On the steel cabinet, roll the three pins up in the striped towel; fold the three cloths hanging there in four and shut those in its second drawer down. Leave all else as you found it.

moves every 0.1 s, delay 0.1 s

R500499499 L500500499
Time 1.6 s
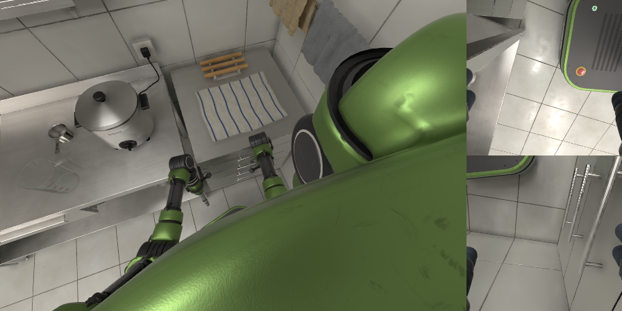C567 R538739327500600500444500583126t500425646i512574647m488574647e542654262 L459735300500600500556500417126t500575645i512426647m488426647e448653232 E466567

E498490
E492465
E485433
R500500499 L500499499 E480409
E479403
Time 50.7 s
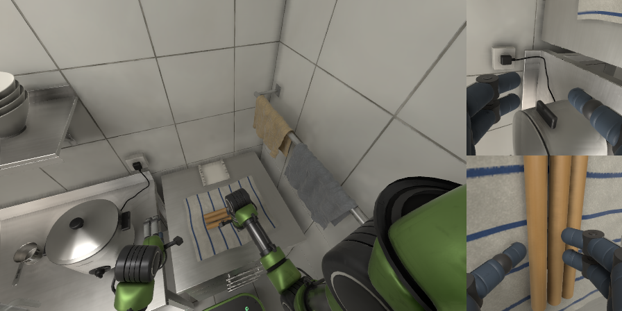C548 R501713344479588543457452577037t500472646i512527647m488527647e549661259 L436667312469555578525584451046t500532645i512469646m488469646e443658199 E480548

R519495497502485492500 L517523498493486485500
R521497497501484491500 L516523498494487483500
R521498497501484491500 L516523498494487483500
R522497497501484491500 L516523498494487483500
R522497497501484490500 L516523498494487483500
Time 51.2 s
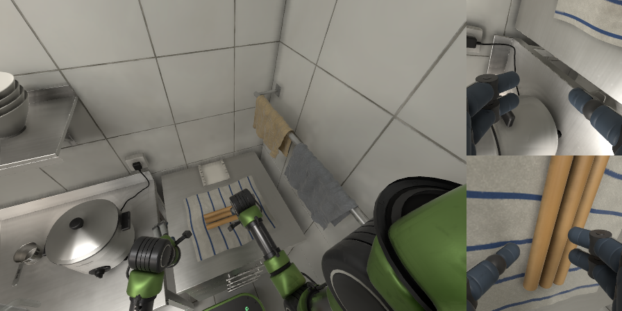C548 R509712343480589540437457564046t500468646i512531647m488531647e551661256 L443677312468568566551571452046t500532645i512469647m488469647e443659204 E480548

R522498497501484490500 L516523498494487483500
R522498497501485490500 L516523498494486483500
R521498497501485490500 L515522498494486483500
R521497497501485490500 L515523498494486483500
R521497497501484491500 L515523498494487483500
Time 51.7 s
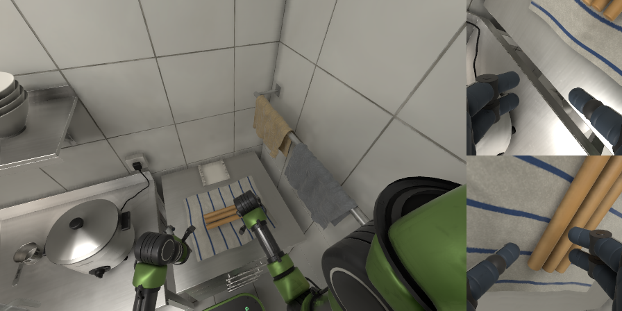C548 R518711342483591537419466548046t500468646i512531647m488531647e552661253 L449687311474580555575552459046t500532645i512469647m488469647e443659206 E480548

R521498497501484491500 L515523498494487483500
R521498497500484491500 L516522498494486484500
R520499498499484491500 L515521498494485485500
R520501498497484492500 L515520498493484487500
R518503498495483492500 L514520498492484489500
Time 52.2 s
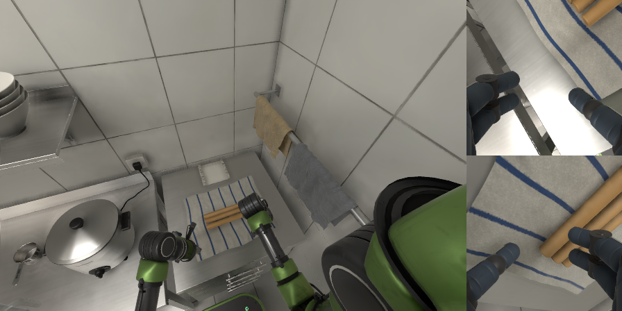C548 R526711342486593533407476528046t500468646i512531647m488531647e553660250 L455696310482589543591531472046t500532645i512469647m488469647e444660207 E480548

R518504499494483493500 L514519499491483490500
R517504499493482493500 L514518499491482491500
R517504500493482493500 L514518499490482491500
R516505500493482493500 L514518499491482491500
R516505500493483493500 L514517499491482491500
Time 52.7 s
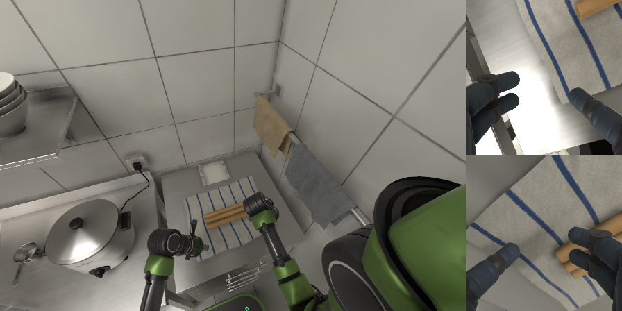C548 R533713342489597521401487506046t500468646i512531647m488531647e552660250 L461704310486595527598517493046t500532645i512469647m488469647e444660211 E480548

R516505499493483494500 L513518498491482492500
R516505499492483494500 L513518498490482492500
R516504499492483494500 L513518499490482492500
R516504500493483493500 L513517499491482491500
R516504500493483493500 L513517499491482491500
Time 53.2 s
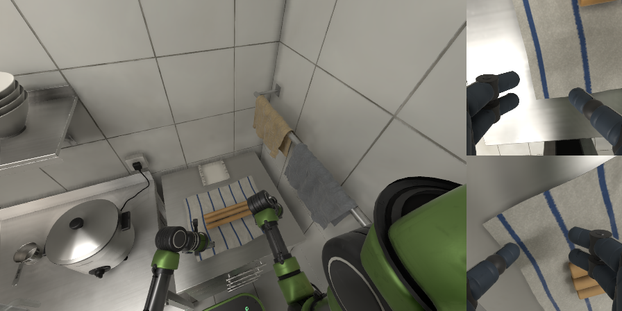C548 R539715341494599508402495483046t500468646i512531647m488531647e551660251 L466711310492599511599506516046t500532645i512469647m488469647e444661215 E480548

R515505499493484494500 L512516498492483492500
R512503499495487495500 L510513499493486494500
R509502499496490496500 L507510499495490495500
R505501499 L504506499
R502501499499497499500
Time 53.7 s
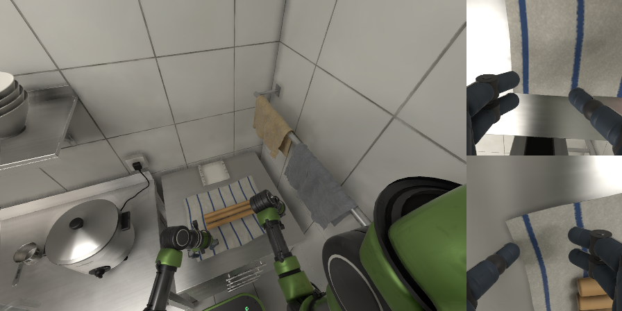C548 R544717341500600500406500467046t500468646i512531647m488531647e551660252 L470717309500600501594500533046t500532645i512469647m488469647e444661217 E480548

hold
hold
hold
R500503498 L501503499
R500506497 L501507498
R500512496 L501512498
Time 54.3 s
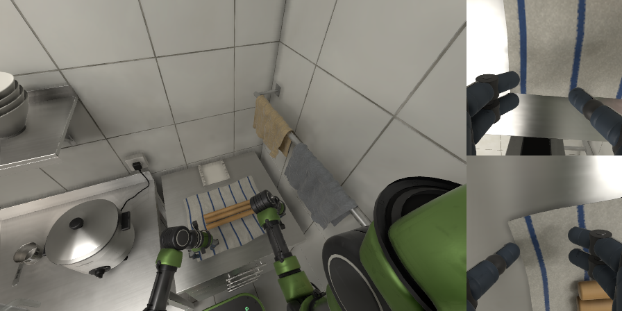C548 R544718341500600500406500466046t500468646i512531647m488531647e551660252 L470718309500600501594500534046t500532645i512469647m488469647e444661217 E480548

R499515495 L501515498
R499515495 L501515498
R499513497 L501513498
R500509498 L500509499
R500506499 L500506499
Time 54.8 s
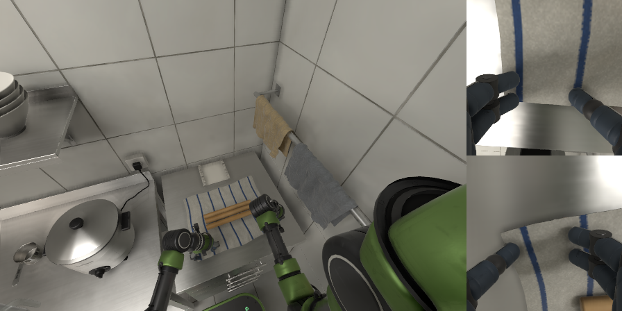C548 R544724340500600500406500466046t500468646i512531647m488531647e551660251 L471724309500600501594500534046t500532645i512469647m488469647e444661217 E480548

R500503499
L500502499
hold
L500500499
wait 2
R500501499 L500501499
R500502499 L500502499m500501500
R500502499 L500502499
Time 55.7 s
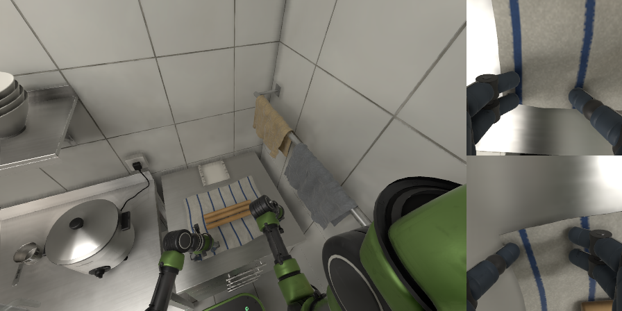C548 R544724340500600500406500466046t500468646i512531647m488531647e551660251 L470724309500600501594500534046t500532645i512469647m488469647e444661217 E480548

hold
Lm500501500
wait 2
R499501499t500503499i500498499m500498499 L501501499t500498500i500503500m500502500
R498501498t500508498i500494499m500494499 L502501500t500491499i500507499m500507499
R497500498t500514496i500490498m500490498 L503501500t500485496i500512497m500512497
R497500498t500516496i500488498m500488498 L504501500t500484496i500513497m500513497
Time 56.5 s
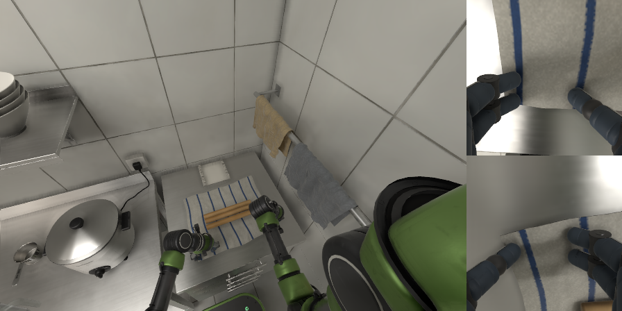C548 R543725340500600500406500466038t500472644i512528646m488528646e551660251 L471725309500600501594500534038t500527645i512473646m488473646e444661218 E480548

R497499498t500513497i500489498m500488498 L504500500t500487496i500512497m500512497
R497499498t500510498i500490498m500490498 L504499500t500494499i500507499m500507499
R497499498t500507499i500492499m500492499 L503499500t500508504i500496503m500496503
R497499498 L503499500t500507504i500496503m500495503
R497500498t500502501 L503499501t500504503i500497502m500497502
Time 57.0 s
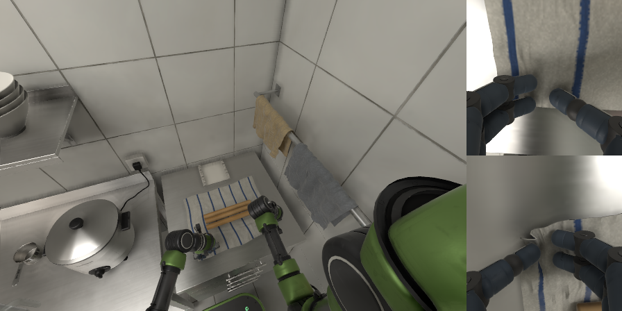C548 R542725339500600500406500466005t500490641i512512643m488512643e551660251 L472725309500600501594500534021t500519644i512482646m488482645e444661218 E480548

R496500498t500500502i500498501m500499501 L503500501t500500501i500501501m500500501
R496500498t500499502i500500501 L504500501t500497500i500503500m500502500
R496499498t500500501i500499501m500499501 L504500500t500491497i500508498m500507498
R497499497t500503500i500497500m500497500 L504500500t500485494i500512496m500512496
R497499497t500496503i500502502m500502502 L504500500i500511496m500511497
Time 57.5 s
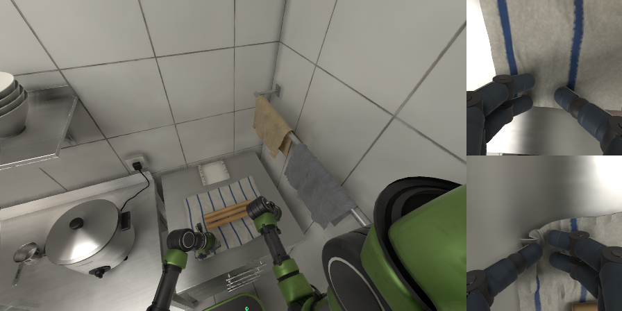C548 R541725339500600500406500466003t500491642i512510644m488510644e551660251 L474725310500600501594500534007t500512642i512488645m488487644e444661219 E480548

R497500497t500497502i500502501m500502501 Lt500491497i500508498m500508498
R497500498t500497503i500501502m500501502 L503499500t500498500i500503500m500503500
R497500498t500501502i500497501m500497501 L504499501t500507506i500497504m500497504
R496500498t500502501 L504499501t500506506i500497504m500497504
Rt500504500i500495500m500495500 Li500499503m500499503
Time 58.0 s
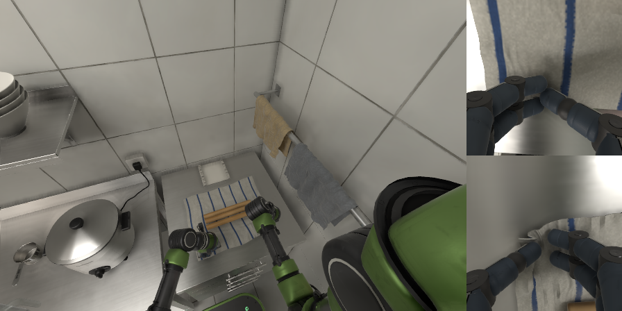C548 R539724338500600500406500466004t500489645i512511647m488511647e552660251 L475725311500600501594500534000t500508643i512492645m488492645e444661220 E480548

Rt500504500i500495500m500495500 L502500500t500498502i500503501m500503501
Rt500504500i500495500m500495500 Lt500496500i500505500m500504500
Rt500504501i500495500m500495500 Lt500495500i500505500m500505500
Rt500504501i500495500m500495500 Lt500495500i500506500m500505500
Rt500505500i500495500m500494500 Lt500495500i500505500m500505500
